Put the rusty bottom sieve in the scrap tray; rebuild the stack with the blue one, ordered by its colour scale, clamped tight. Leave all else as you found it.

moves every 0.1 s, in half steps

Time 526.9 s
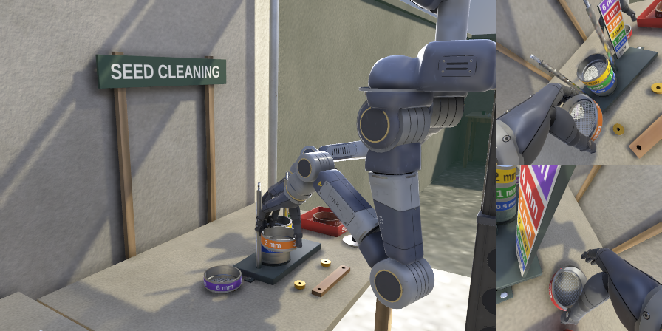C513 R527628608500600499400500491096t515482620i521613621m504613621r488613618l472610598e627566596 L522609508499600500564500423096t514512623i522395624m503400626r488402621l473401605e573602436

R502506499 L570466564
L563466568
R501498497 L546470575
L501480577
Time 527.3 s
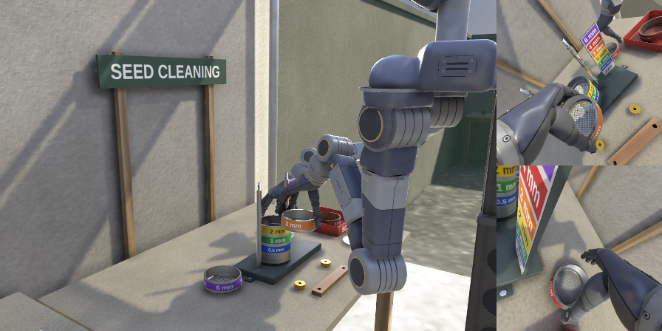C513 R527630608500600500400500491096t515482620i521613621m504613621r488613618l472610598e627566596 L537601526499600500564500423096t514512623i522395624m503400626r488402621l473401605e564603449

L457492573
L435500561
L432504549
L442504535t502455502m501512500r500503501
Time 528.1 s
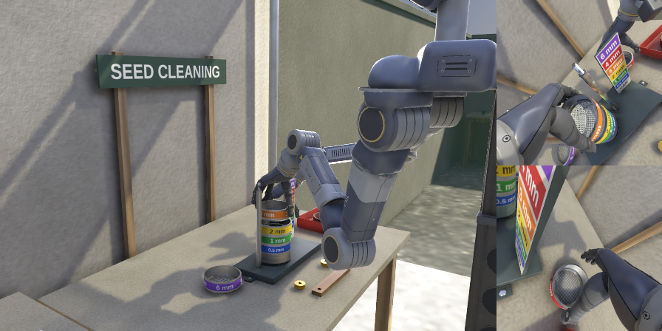C513 R527630609500600500400500491096t515482620i521613621m504613621r488613618l472610598e627566596 L520601544500600500564500423096t514512623i522395624m504400626r487402622l473401605e555599466

hold
hold
hold
L499498496
hold
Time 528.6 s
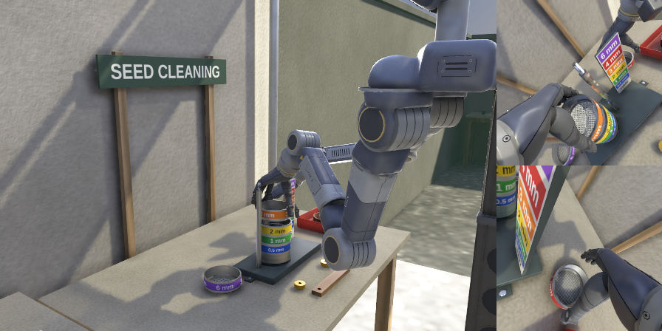C513 R527630609500600500400500491096t515482620i521613621m504613621r488613618l472610598e627566596 L520601544500600500564500423096t515512623i522395624m504400626r487403622l473401605e555599465

hold
hold
R503524498 L502508499
R503548498t500504502i500494503m500497502r500495503l500495504 L501516502499500503500
R503546498t500505503i500493504m500496503r500494503l500494505 L502522499
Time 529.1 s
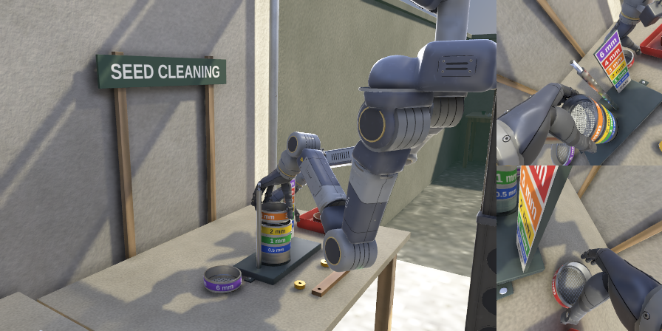C513 R528634609500600500400500491096t515482620i521613621m504613621r488613618l472610598e626569594 L520603544499600500564500423096t515512623i522395624m504400626r487403622l473401605e556599465

R502530499i500493504m500496503r500494503 L501524497t501467504i499517504m500509500r501504500
R501514497t500504502i500494502m500495502r500494501l500496502 Lt500489503i499505502m500503500r500501500
Rt500501500i500499500m500494501r500495501l500497502 Lt500501500i500499500m500499500r500499500l500499500
Ri500501500m500495501r500495500 Lt500501500i500498499m500498500r500498500l500498499
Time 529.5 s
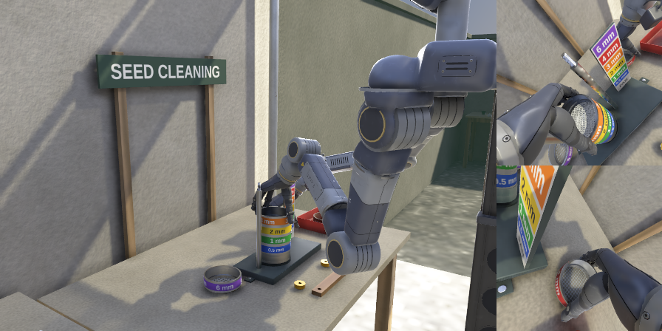C513 R528639609500600500400500491096t515485622i521605624m504606625r488604622l472603603e626571593 L520606544498600500564501423096t515515622i521395624m503399626r487402622l472401605e557600463

Ri500502499m500494500r500495500 Lt500501500i500496498m500496500r500496500l500497499
Rm500495500r500495500 L501492497t500501500i500495498m500495500r500495500l500496497
Rm500495500r500495500l501497502 L501484497t500506496i500489493m500490496r500487496l500491494
Rt500508502i499497501m500498500r500499500 L501468497i500488492
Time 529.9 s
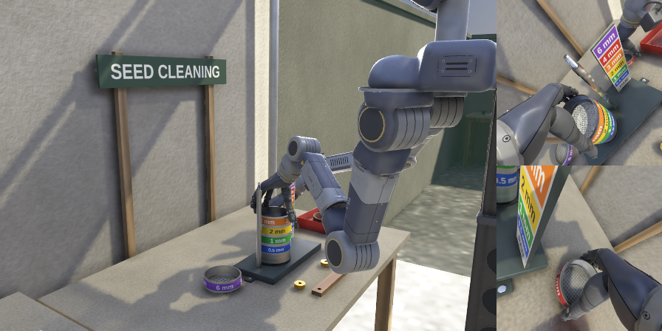C513 R528640609500600500400500491096t515485622i522607623m504601625r488598622l472601604e626571593 L520605544499600499564500423096t514519620i521389622m503393625r487395621l473396602e556599464

Rt500525505i499488504m500494501r500501500 L501452497t500502498i500496497r500492497l499493496e493490532
Rt501541504i499479505m500489501 L502440499i500502502m501498499r500497499
Rt501543501i499478504m500485500r500494501 L502432499t501498501
Rt501544501i499473504m501480499r500491501l500499501 L499416498i500503502
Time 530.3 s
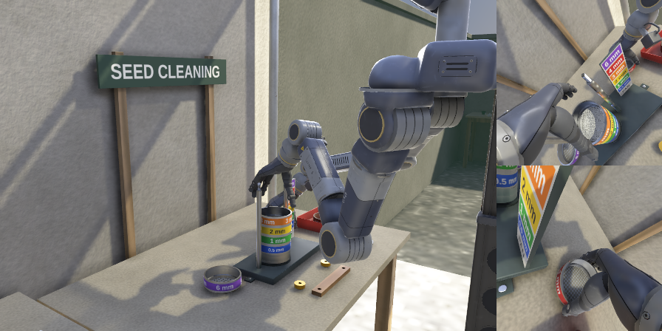C513 R528639609500600500400500491096t516492624i521605624m504602625r487599622l472599605e626571593 L520593544498600500564501423096t515520619i521386620m504388622r487387618l472389598e554596471

Rt501545502i499473505m501479499l500496502 L497402495t500499500
R501496497 L489402483i500501500
R501492497i499475504l500498501 L477418470
R501486497 L456452446t500499500
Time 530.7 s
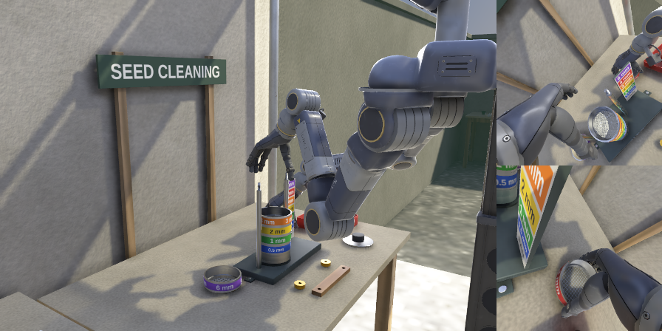C513 R528639609500600500400500491096t516489623i522604625m504601625r487598622l472595607e626570593 L517573541498600500564501423096t515519619i521388621m504388622r487387618l472389598e546588484

R501474497t499548501m501481499e502486511 L437484425
R499454496e506476515 L428502416
R495434493500502500500e505470518 L429512417502500499500
R485414486500506500500e500462522 L437538429
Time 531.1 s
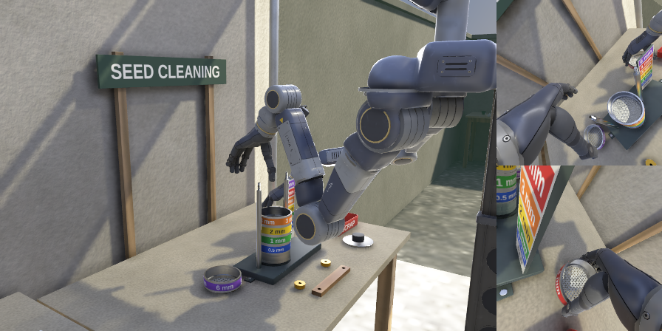C513 R527630608500600500400500491096t516490624i522603625m504601625r487598622l472595607e627566596 L503572525499600500564501423096t515518619i521388621m504388622r487387618l472389598e540589478

R477402477500512500500e492454524 L446566445
R466404460500516500500 L458586463
R455414444500518500500 L468598478
R448432427500520500500 L473604482500498500500
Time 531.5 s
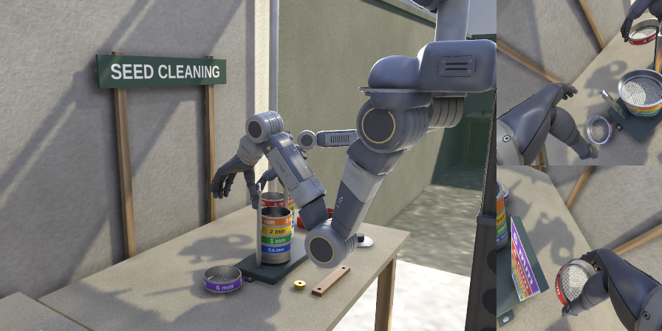C513 R520611601500600500400500502096t516490624i522603625m504601625r487598622l472595607e624557601 L493590516499600500564501423096t515518619i521388621m504388622r487387618l472389598e547597465

R447448415500520500500e438472506 L474604484
R447458408500520500500e428478498 L473604485500500500500
R446462406500520500500e421484491 L473604485
R446464406500520500500e416486482 L478598486
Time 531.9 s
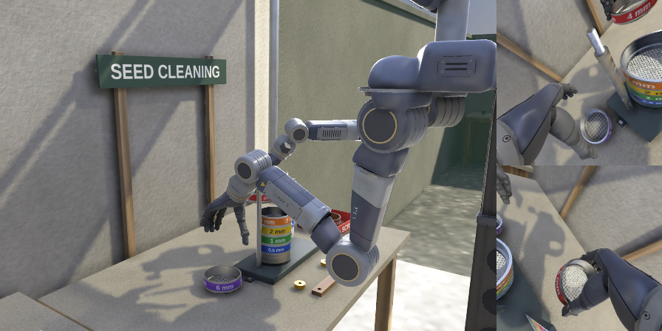C513 R508601582500600500401500517096t516490624i522603625m504601625r487598622l472595607e609552600 L487613513500600500564500424096t515518619i521388621m504388622r487387618l472389598e556601455

R449466407500520500500t499546501i498476504r502493501e411484476 L482590488
R458466403501520502500e414484469 L489572491
R473468400501520502500e421486466 L497552495
R514478406498514501500e453492477 L499526498
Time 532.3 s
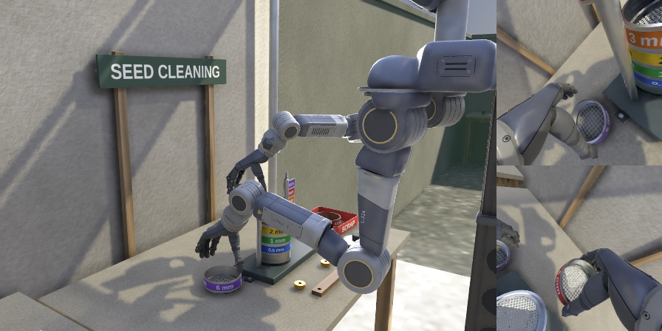C513 R499594561500600501405500531096t515490624i521604625m504601625r487598622l472595607e591549594 L484629512500600500564500424096t515518619i521388621m504388622r487387618l472389598e561602451

R554490415e487502492 L502508499500500500500
R576496431
R580502443500500500500
R566506455t498546501
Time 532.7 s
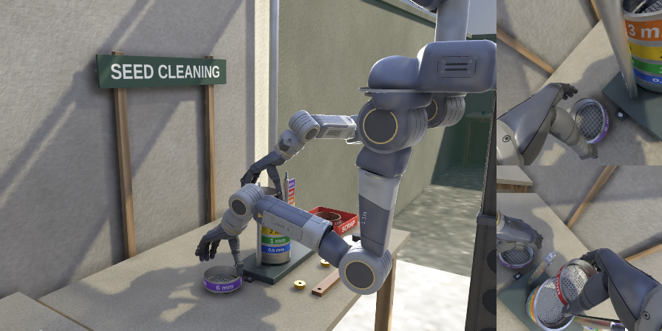C513 R512593545499600500406499534096t515490624i521604625m504601625r487598622l472595607e591551594 L484630512500600500564500424096t515518619i521388621m504388622r487387618l472389598e561602451

R548508467e504506499
R525506483
hold
hold
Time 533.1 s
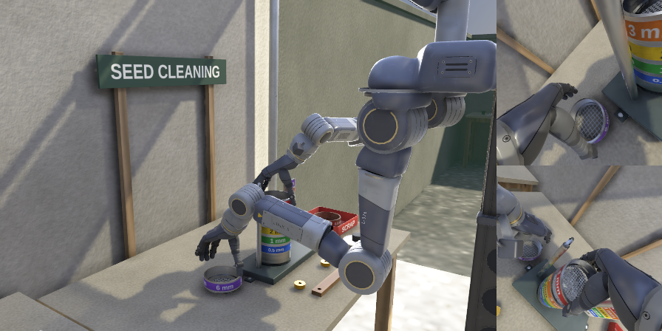C513 R518594541499600501406499534096t515490624i521604625m504601625r487598622l472595607e592552594 L484630512500600500564500424096t515518619i521388621m504388622r487387618l472389598e561602451

L502498499
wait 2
Rt499545502
R504498499 L503498501
hold
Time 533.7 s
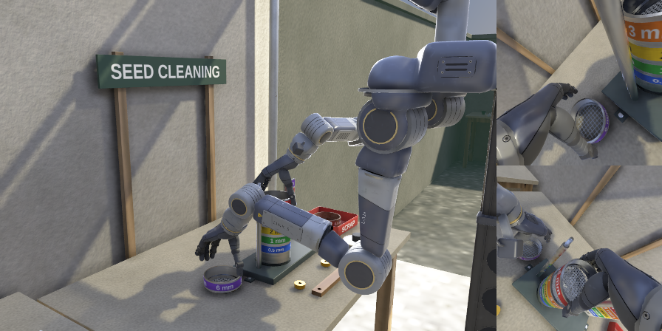C513 R518594541500600500406500534096t514490623i521604625m504601625r487598622l472595607e592552594 L484630512500600500564500424096t515518619i521388621m504388622r487387618l472389598e561602451

hold
hold
R499508498 L501526497
R498518497 L501550497t500497502i500505503m500504502r500504502l500508505
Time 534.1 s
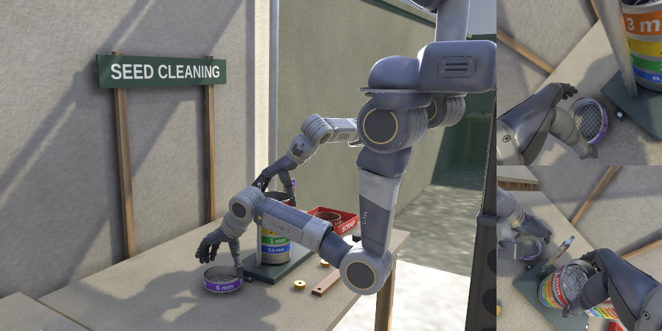C513 R518596541500600500406500534096t514490623i521603625m504601625r487598622l472595607e592552594 L484634512500600500564500423096t515518619i521388621m504388622r487387618l472390598e561602451

R498524497501500502500 L501548497t500496503m500505503r500505503l500509506
R501522497t500534504i498482504m501485500r501495501 L502530499i500507504r500505503l500507504
R502512499t500511503i499494502m500495501r500498500 L502514499t500495503i500507503m500505502r500505502
Rt500499500i500501500m500501500r500501500l500501500 Lt500493503i500502501m500505501r500506501l501503502
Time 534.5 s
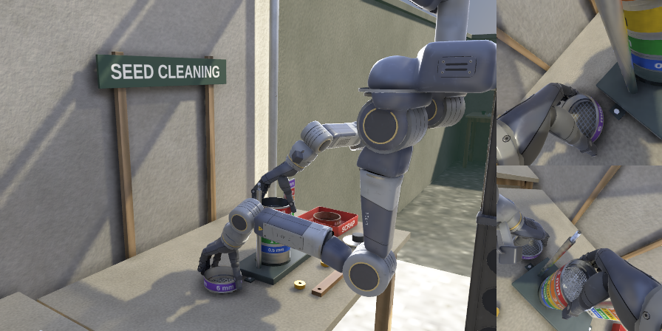C513 R518599541499600501406499534096t514486622i521606624m504601626r487598622l472595607e593555593 L484639512500600500564500424096t515515622i521394624m504394625r487394622l472401605e563603449

Rt500500499m500503500r500503500l500502499 Lt500498501m500505500r500505500l500505503
Rt500500499i500501500m500504500r500504500l500503498 Lm500505500r500504500l500505502
R502494499t500498498i500502499m500505500r500505500l500505498 Lm500505500r500504500l500504502
R502484499t500493495i500508495m500509496r500512496l499512493 L502502499m500501500r500505500l500505502
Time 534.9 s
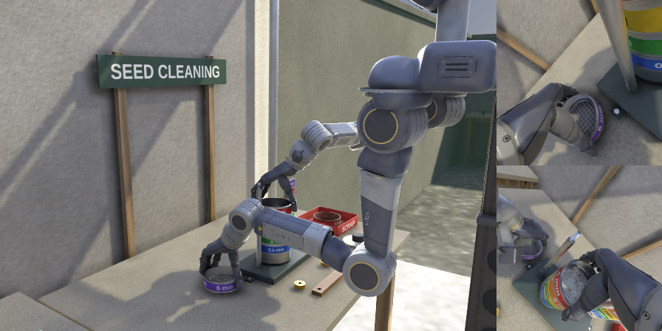C513 R518599541499600501406499534096t514485621i521607624m504605626r487602622l473596606e593554593 L484639512500600500564500424096t515516621i521392624m504399625r487399622l473408608e563603450

R502468499t500494497i500507496r500511496l500512493 Lt500488504i500506502m500502500r500502500l499494497
R505454497t500498500i500504498
R518454488t502501501e491476504
R536464475t502501501l499504497e491480501 Li499504501
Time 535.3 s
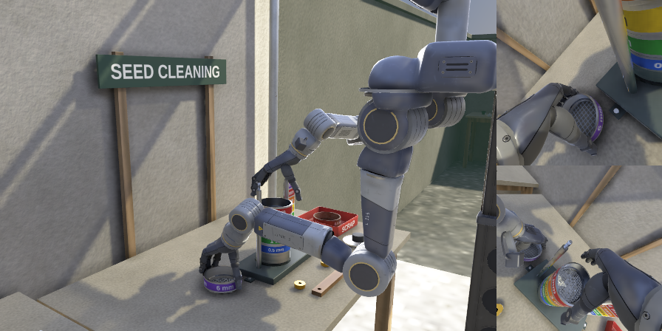C513 R521590539499600501406499534096t516481620i521613621m503612622r487613618l474605602e591551594 L484639512500600500564500424096t515514622i522394624m504398625r487401622l473405607e563603450

R560480457t500501500l499504497e492498496 Lm500503501
R582490447t499504502i500493503m501496502r500496502l499496503e492510491
R596500456t499512505i500486505m501489504r500488503l499490506e503512498 L502500499
R601506482m500489503e527512511 L502496499
